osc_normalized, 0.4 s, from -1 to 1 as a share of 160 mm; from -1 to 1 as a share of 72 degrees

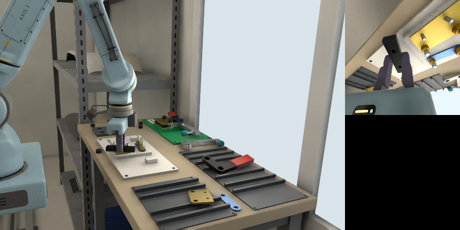R 392 -59 49, 1 0 -100, 47 88 0, 19. Base. Camera 160 -897 352, 41 88 -24, 91 -42 3

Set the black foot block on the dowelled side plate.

[0.047, 0.234, 0.079, 0.000, 0.000, -0.469, 1.00, 0.000, 0.000, 0.000]
